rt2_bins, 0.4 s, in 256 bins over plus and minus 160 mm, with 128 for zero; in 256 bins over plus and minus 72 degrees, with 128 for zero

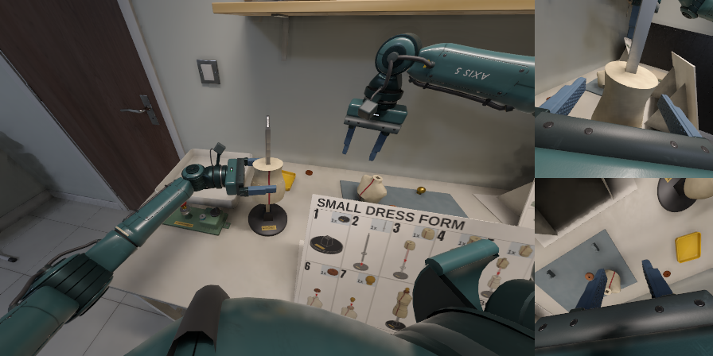R 422 -360 293, 0 0 -100, 69 73 0, 54. L 487 -138 215, -19 -98 -1, -98 19 -1, 110. Base. Head -16 41. Camera 110 -23 547, 72 -21 -66, -28 -96 0

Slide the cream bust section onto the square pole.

0 139 55 90 128 128 166 129 135 164 129 128 128 128 0 128 128 128 128 128
